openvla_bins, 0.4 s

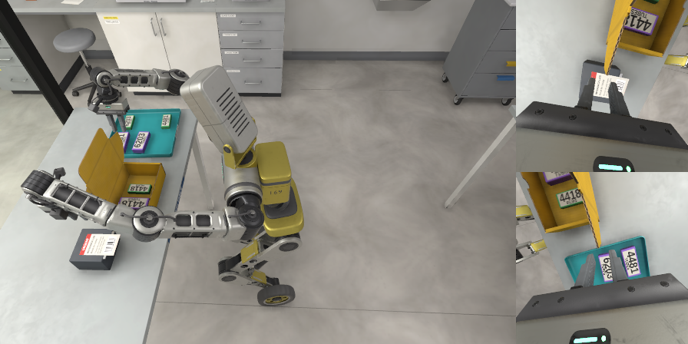R -541 -170 1246, 1 77 64, -100 -2 5, 26. L -560 139 1004, 3 51 86, 100 2 -4, 26. Base. Camera 1049, -2 -62 -78

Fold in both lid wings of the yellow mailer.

128 146 116 130 128 128 60 130 112 143 103 128 129 59 128 128 128
